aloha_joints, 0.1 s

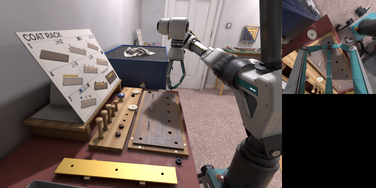R joints 153 71 -103 132 -63 100 130, 386 -232 68, 1 1 -100, -37 93 1, 13, tips 0 -12 199, 12 7 199, -11 6 199. Torso joints 104. Base. Camera 551 505 362, 0 -91 -42, -100 -1 3
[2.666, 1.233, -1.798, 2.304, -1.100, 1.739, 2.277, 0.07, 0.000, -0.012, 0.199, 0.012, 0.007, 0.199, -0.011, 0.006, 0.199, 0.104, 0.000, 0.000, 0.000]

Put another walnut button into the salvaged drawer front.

[2.656, 1.245, -1.799, 2.314, -1.107, 1.748, 2.274, 0.00, 0.000, -0.002, 0.196, -0.001, -0.001, 0.194, 0.002, -0.001, 0.194, 0.104, 0.000, 0.000, 0.000]
